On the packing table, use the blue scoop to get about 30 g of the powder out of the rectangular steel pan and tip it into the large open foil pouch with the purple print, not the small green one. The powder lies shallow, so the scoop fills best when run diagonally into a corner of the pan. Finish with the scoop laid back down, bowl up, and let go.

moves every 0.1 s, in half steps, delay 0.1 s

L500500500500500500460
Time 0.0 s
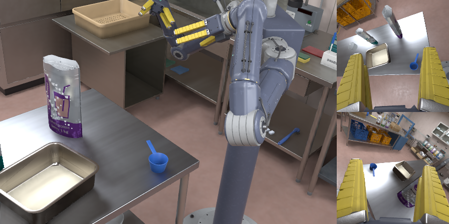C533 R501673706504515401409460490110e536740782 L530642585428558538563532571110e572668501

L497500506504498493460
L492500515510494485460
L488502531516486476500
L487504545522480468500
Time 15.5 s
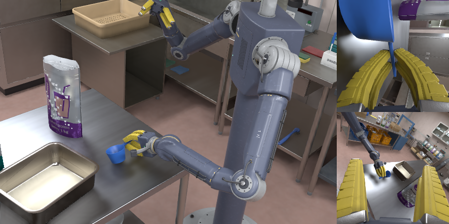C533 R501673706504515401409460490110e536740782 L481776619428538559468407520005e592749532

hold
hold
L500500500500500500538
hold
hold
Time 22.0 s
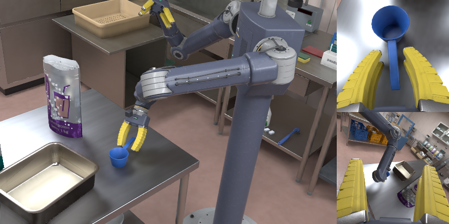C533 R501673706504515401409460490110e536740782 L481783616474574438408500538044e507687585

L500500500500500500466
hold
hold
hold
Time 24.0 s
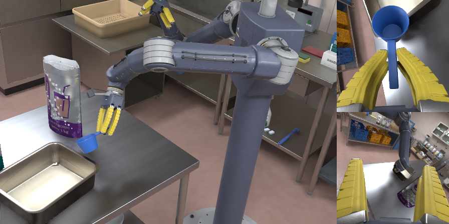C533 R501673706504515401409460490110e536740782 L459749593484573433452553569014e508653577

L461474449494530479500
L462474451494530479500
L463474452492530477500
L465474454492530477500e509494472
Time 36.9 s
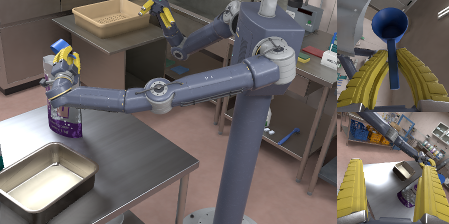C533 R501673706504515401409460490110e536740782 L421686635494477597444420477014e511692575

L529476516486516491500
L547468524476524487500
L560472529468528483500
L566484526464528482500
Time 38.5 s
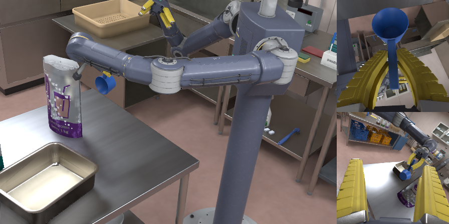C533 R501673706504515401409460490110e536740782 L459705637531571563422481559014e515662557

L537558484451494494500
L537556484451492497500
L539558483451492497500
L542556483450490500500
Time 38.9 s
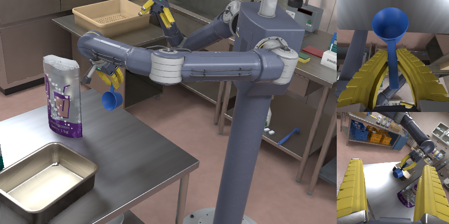C533 R501673706504515401409460490110e536740782 L466717634531588536418505557014e515655558

L543556482452490501500
L546554482450488503500
L547552480452488504500
L551552482453488506500
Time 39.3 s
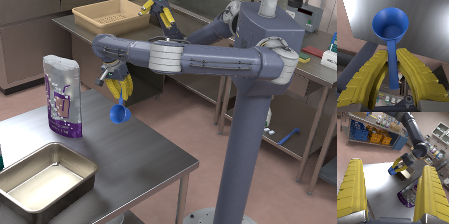C533 R501673706504515401409460490110e536740782 L477731629527596502413524543014e513647564

L553552480453486508500
L556552478453486511500
L559552478453486511500
L563552476454484513500
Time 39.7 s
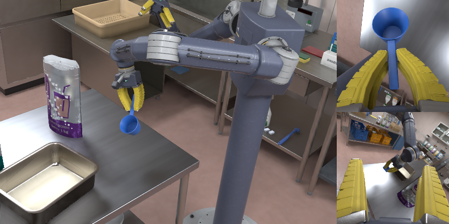C533 R501673706504515401409460490110e536740782 L487741625522595476408528527014e511645571

L566554477456484517500
L569556474457486518500
L572558471457486521500
L572570471460486524500e481562559
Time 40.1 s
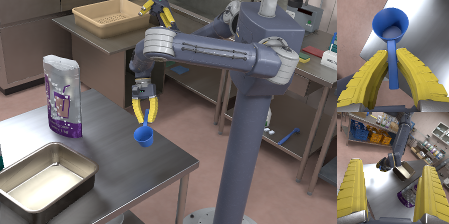C533 R501673706504515401409460490110e536740782 L503754619513583446402519506014e507649586

L567580472464490526500e483600541
L549586479474494522500e490624515
L527584488485498519500e499622499
L513574496493500513500e506600495
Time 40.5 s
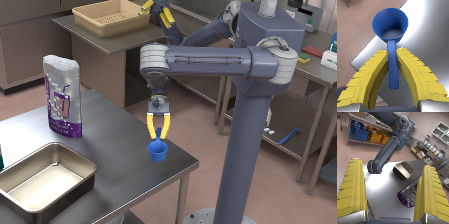C533 R501673706504515401409460490110e536740782 L514771614504572431400503498014e505672590

L506558500497502508500e506568500
L501540501
L500528500
L500516500501502501500
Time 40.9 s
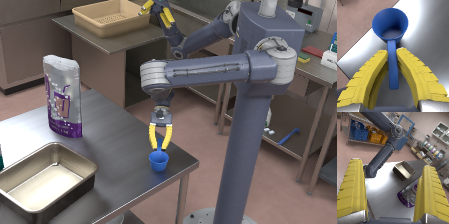C533 R501673706504515401409460490110e536740782 L514780614500571430400499499014e506682591

L500506500
hold
hold
L500498500499500499530
hold
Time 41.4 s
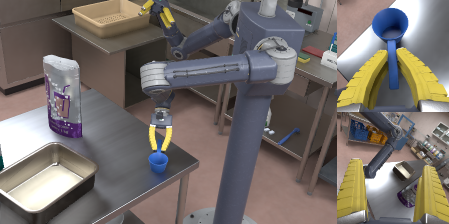C533 R501673706504515401409460490110e536740782 L514782614499571430400499500014e506683591

L500500500
hold
hold
hold
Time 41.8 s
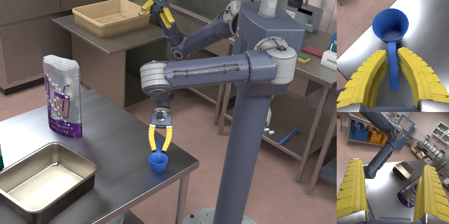C533 R501673706504515401409460490110e536740782 L514782614500571430400499500034e506683591

hold
hold
L500490508
L499474520
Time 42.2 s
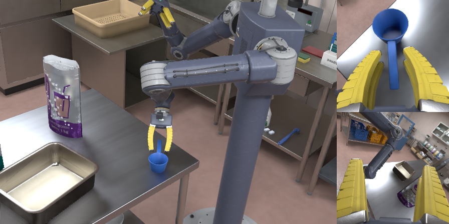C533 R501673706504515401409460490110e536740782 L514781614500571429400499500045e506683592

L499452531500500500540
L500434538500500500540
L502422540500500500540
L500418538500500500540
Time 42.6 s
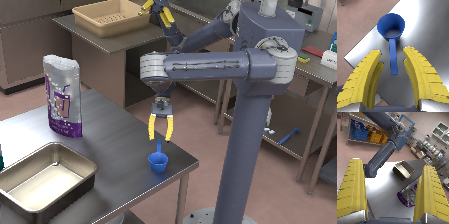C533 R501673706504515401409460490110e536740782 L514770621499571430400499500049e505676595

L500426533500498500540
L501442524500498500540
L500462514499500499529
L498482507
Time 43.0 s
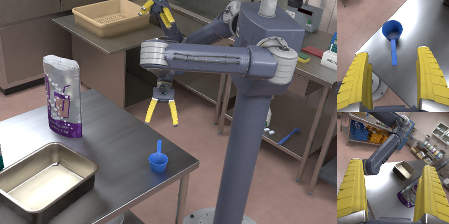C533 R501673706504515401409460490110e536740782 L515755627499571430400499500107e504663599

hold
hold
hold
hold
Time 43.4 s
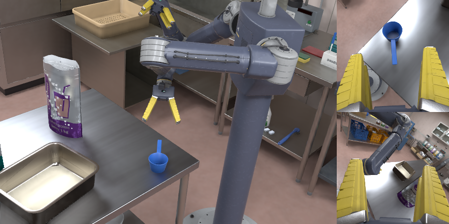C533 R501673706504515401409460490110e536740782 L514755628500571430400499500110e504663600

hold
hold
hold
hold
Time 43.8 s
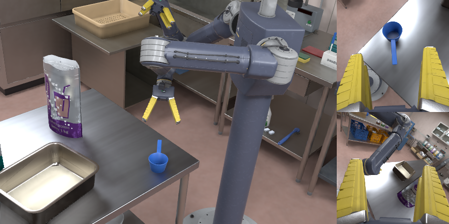C533 R501673706504515401409460490110e536740782 L514755628500571430400499500110e504663600

hold
hold
hold
hold
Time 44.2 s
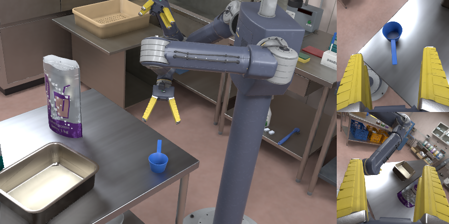C533 R501673706504515401409460490110e536740782 L514755628500571430400499500110e504663600

done
